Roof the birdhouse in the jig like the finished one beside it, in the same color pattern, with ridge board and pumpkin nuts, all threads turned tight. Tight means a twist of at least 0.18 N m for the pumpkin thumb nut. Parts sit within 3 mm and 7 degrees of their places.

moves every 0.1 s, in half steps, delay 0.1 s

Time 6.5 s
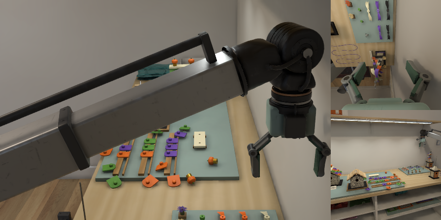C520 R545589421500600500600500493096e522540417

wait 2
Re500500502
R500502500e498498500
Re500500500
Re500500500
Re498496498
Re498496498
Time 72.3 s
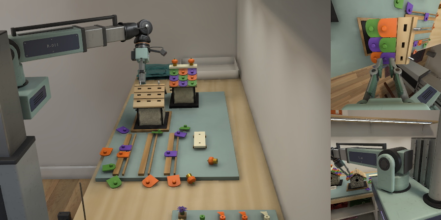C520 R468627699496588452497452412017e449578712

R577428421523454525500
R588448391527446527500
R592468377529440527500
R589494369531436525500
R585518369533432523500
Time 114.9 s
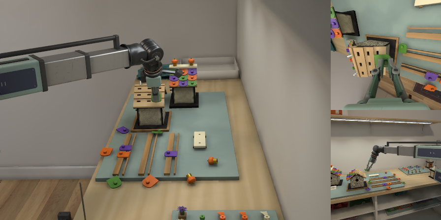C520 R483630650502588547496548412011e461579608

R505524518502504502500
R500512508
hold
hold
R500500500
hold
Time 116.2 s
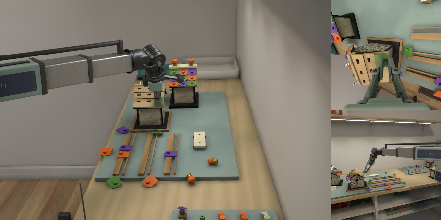C520 R484635655503587549493549413011e462584612

R500510506
R500508504
hold
hold
hold
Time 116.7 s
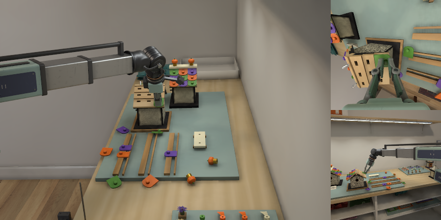C520 R484637656503587549493549413011e462586613

hold
R500502500498500500510
R500502500498500500506
hold
R500500502
R500496500
R500484492
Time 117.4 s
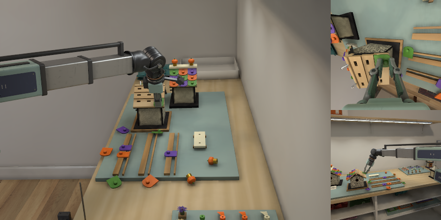C520 R484637656503588548493548413017e462586613

R499470482500496498500
R499452464496484492500
R500442448490468486507
R505446428483450481500
R511462412479438477500
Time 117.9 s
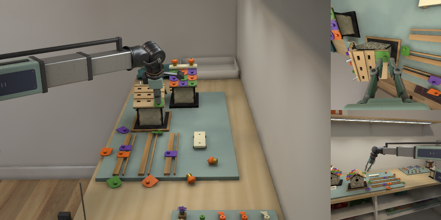C520 R484631651502588547501547412017e462580610

R518484399479430475500
R520504395479426477500
R522518395479424479500
R522528397479422481500
R522536399479422483500
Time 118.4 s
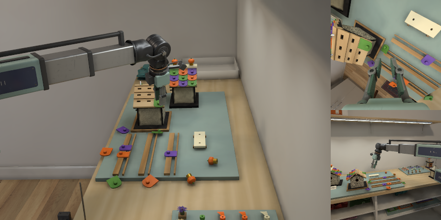C520 R487628632498594534549530418024e467574600

R522542401479422485500
R523548403480422489500
R521554409482422491500
R517560417482424493500
R513564429484428495500
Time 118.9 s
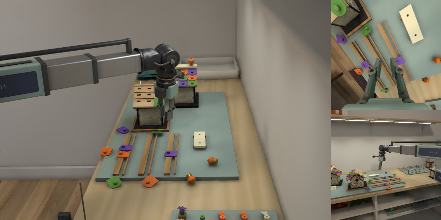C520 R492636612494598518587514453024e473580590

R508568448486438498500
R505568464490450500500
R499560482494468500500
R498546492496482500500
R498528498
